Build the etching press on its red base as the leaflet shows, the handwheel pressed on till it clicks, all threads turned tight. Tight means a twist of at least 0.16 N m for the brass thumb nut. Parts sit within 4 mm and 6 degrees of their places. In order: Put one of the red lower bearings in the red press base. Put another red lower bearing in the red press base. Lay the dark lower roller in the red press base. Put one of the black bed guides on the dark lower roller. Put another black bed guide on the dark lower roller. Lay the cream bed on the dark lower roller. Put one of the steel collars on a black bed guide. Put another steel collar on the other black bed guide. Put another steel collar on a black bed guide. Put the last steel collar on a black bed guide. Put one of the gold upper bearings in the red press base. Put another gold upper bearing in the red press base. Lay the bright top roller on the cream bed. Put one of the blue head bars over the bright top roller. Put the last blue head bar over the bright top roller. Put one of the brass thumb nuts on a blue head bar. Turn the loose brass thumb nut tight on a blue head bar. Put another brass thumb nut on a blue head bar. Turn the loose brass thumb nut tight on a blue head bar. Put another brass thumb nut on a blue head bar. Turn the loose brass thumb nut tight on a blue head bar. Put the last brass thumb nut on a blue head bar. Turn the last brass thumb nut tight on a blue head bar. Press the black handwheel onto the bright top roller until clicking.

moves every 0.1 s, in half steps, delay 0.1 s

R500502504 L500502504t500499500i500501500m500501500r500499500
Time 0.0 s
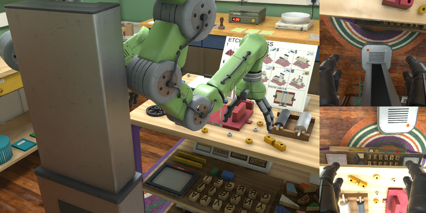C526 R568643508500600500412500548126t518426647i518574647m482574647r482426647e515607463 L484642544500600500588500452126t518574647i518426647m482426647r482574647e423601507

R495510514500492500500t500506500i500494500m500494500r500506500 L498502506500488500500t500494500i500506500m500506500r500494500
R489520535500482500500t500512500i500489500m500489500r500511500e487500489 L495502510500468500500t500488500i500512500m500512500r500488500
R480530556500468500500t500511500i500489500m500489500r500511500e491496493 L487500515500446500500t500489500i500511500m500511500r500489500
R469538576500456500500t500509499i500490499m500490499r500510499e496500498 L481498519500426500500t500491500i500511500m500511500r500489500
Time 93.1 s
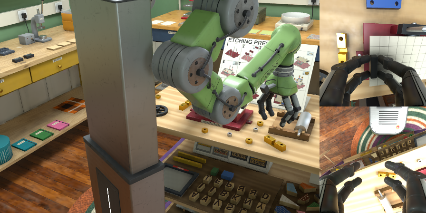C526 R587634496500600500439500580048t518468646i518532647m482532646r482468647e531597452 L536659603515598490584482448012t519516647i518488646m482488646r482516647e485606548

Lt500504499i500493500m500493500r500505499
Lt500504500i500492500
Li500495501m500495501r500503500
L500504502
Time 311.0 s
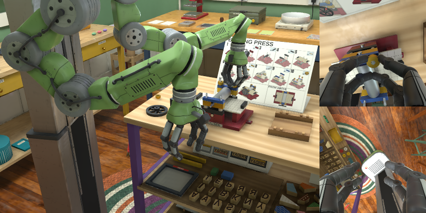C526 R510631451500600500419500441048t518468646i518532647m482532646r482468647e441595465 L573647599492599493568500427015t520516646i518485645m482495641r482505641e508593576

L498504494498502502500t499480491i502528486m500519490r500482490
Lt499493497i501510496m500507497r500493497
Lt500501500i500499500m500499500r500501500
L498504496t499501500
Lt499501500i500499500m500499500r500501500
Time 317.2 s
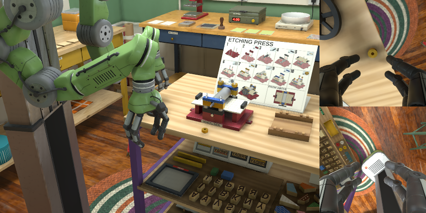C526 R485630466501600499419500441048t518468646i518532647m482532646r482468647e418595480 L492664645511599506448501585052t519534647i518466646m482466647r482534646e448620578

hold
hold
hold
hold
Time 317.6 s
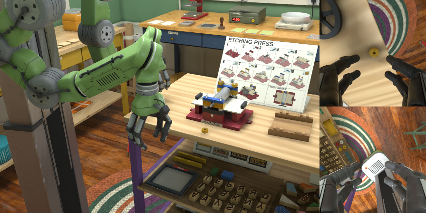C526 R487632465499600500419500441048t518468646i518532647m482532646r482468647e417595481 L493664644509599507448499585052t519534647i518466646m482466647r482534646e446620579

hold
hold
hold
hold
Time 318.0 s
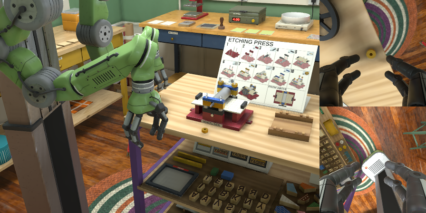C526 R484631467500600500419500441048t518468646i518532647m482532646r482468647e416595481 L491664645511599506448500585052t519534647i518466646m482466647r482534646e446620579

hold
L510520503
L512536505
L513540507
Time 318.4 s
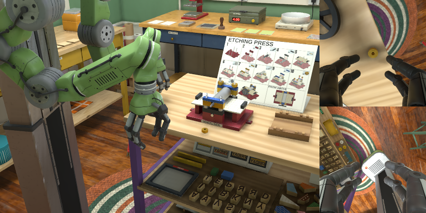C526 R485631466500600500419500441048t518468646i518532647m482532646r482468647e416595481 L493666645510599507448499585052t519534647i518466646m482466647r482534646e446620580

L514534505
L512522503
L506510502
hold
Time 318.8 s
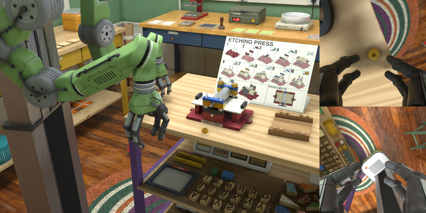C526 R485631466500600500419500441048t518468646i518532647m482532646r482468647e416595481 L495671645510599506448500585052t519534647i518466646m482466647r482534646e447621580

hold
L500518502t500497500i500502500m500503500r500498500
R502502504 L498532504t500492500i500508500m500509500r500492500
L498528504t500488500i500512500m500512500r500488500
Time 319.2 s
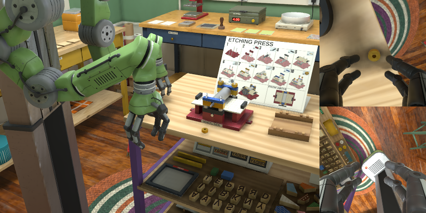C526 R485631466500600500419500441048t518468646i518532647m482532646r482468647e416595481 L495672645510599507448500585051t519533647i518466646m482467647r482534646e447621580

L500516504t500488500i500512500m500512500r500488500
L502508502t500488500i500511500m500512500r500488500
Lt500495500i500511500m500505500r500489500
Lt500497500i500501500m500506500r500495500
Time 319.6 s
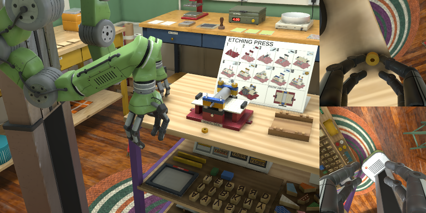C526 R485631466500600500419500441048t518468646i518532647m482532646r482468647e416595481 L494676646510599506448500585022t519518647i518480647m482482647r482519647e446621580

L502506502i500501500m500502500
Lt500492497i500509497m500508497r500494497
Lt500488495i500517494m500514494r500487494
Lt500485494i500522491m500518492r500483492
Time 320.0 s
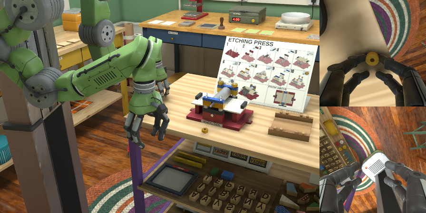C526 R485631466500600500419500441048t518468646i518532647m482532646r482468647e416595481 L494676646510599507448500585021t519517647i518480647m482486646r482514646e446621580

Li500522491m500513494r500488495
Lt500485494i500522491
hold
hold
L504500502
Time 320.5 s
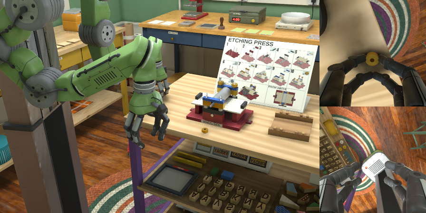C526 R485631466500600500419500441048t518468646i518532647m482532646r482468647e416595481 L494676646510599506448500585019t519516646i518481647m482495643r482506643e446621580

L504492502
L508470499498498500500
L513448491498494500500
L532438468500482500500
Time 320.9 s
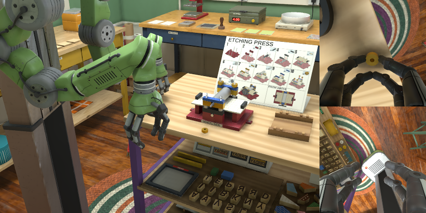C526 R485631466500600500419500441048t518468646i518532647m482532646r482468647e416595481 L495671645510599506447500585019t519516646i518481647m482495643r482506643e447621580

L552436442500468500500
L569442425498458500500
L578450414498452500500
L582454412498448500500
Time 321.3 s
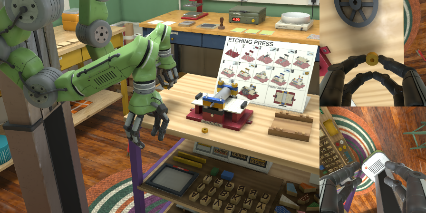C526 R485631466500600500419500441048t518468646i518532647m482532646r482468647e416595481 L506657631508599509427500569019t519516646i518481647m482495643r482506643e447620579

L582454412498448500500
L582456412498448500500
L582456410498448500500
L582458410498448498500
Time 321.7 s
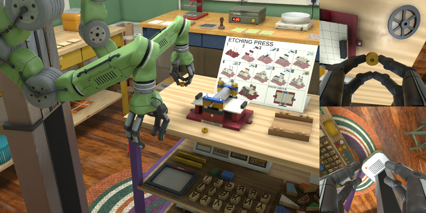C526 R485631466500600500419500441048t518468646i518532647m482532646r482468647e416595481 L522646612504599512407499536019t519516646i518481647m482495643r482506643e455617581

L582462410498448498500
L581472406498448498500
L585482406498446498500
L585494408498448498500
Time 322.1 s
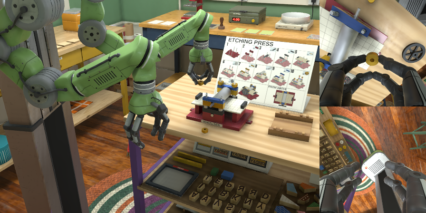C526 R485631466500600500419500441048t518468646i518532647m482532646r482468647e416595481 L539637591500599513400500498019t519516646i518481647m482495643r482506643e468606579

L578502414498452498500
L559512435498464498500
L539518461498476498500
L519516483498488498500
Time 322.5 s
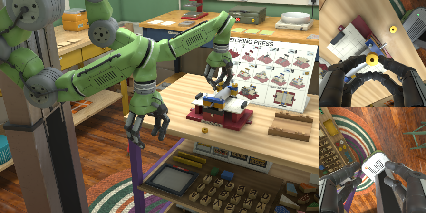C526 R485631466500600500419500441048t518468646i518532647m482532646r482468647e416595481 L552637575496599512406500467019t519516646i518481647m482495643r482506643e483601574

Le488476495
Le484472495
L504506502e486472495
Le494492494
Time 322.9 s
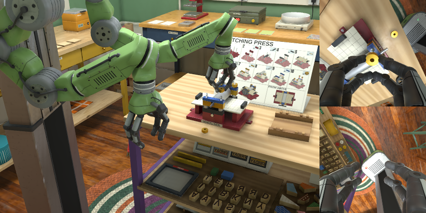C526 R485631466500600500419500441048t518468646i518532647m482532646r482468647e416595481 L553638573496599511407500464019t519516646i518481647m482495643r482506643e485602573

hold
L506508502
L506510502
L506514500
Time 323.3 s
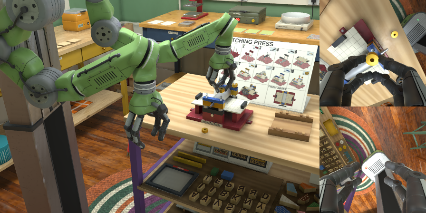C526 R485631466500600500419500441048t518468646i518532647m482532646r482468647e416595481 L553638573496599511407500464019t519516646i518481647m482495643r482506643e485602573

L506516500
L506516502
L504518502
L504518502
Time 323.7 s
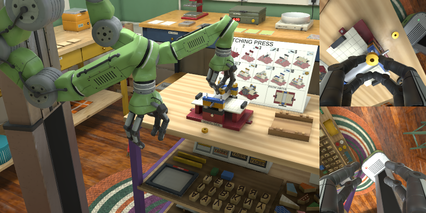C526 R485631466500600500419500441048t518468646i518532647m482532646r482468647e416595481 L554640573496599511407500464019t519516646i518481647m482495643r482506643e485603573

L504516502
L506514502
L504516502
L504518502
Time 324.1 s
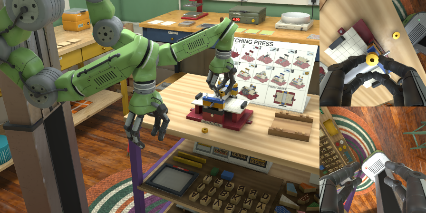C526 R485631466500600500419500441048t518468646i518532647m482532646r482468647e416595481 L554642573496599511407500464019t519516646i518481646m482495643r482506643e485604573

L504520502
L506516502
L504516502
L504516502
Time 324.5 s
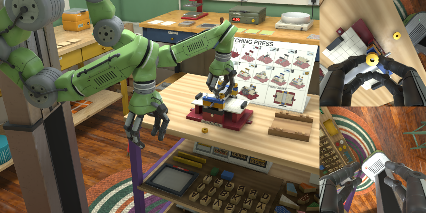C526 R485631466500600500419500441048t518468646i518532647m482532646r482468647e416595481 L554645573496599511407500464019t519516646i518481646m482495643r482506643e485605573

hold
hold
hold
L508510501500506502500t500483493i500525489m500512494r500488494
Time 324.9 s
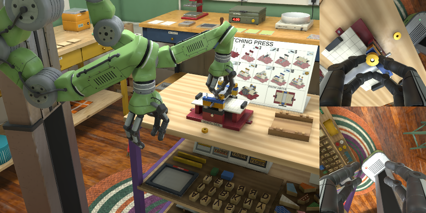C526 R485631466500600500419500441048t518468646i518532647m482532646r482468647e416595481 L553646573496599511407500464019t519516647i518482646m482495643r482506643e484606573

L508510501500518502500t500478490i500532484m500519489r500481490
L512508503500554500500t500477489i500532483m500520488r500480489
L516508503500590500500i500533483
L518508501500608500500
